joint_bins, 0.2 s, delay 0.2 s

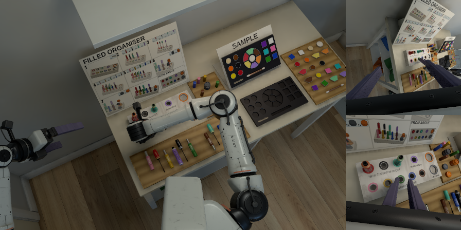R joints 97 31 -109 100 -110 95 -76, 515 -249 80, 24 -47 -85, -60 -76 25, 24. L joints 92 29 -73 62 115 -78 24, 607 65 262, 9 -67 -74, -21 -74 64, 128. Torso joints 331. Base. Camera 105 -12 1284, 30 -23 -92, -62 -78 -1

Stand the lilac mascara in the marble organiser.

116 131 139 97 171 143 80 43 128 128 128 128 128 128 128 255 128 128 128 128
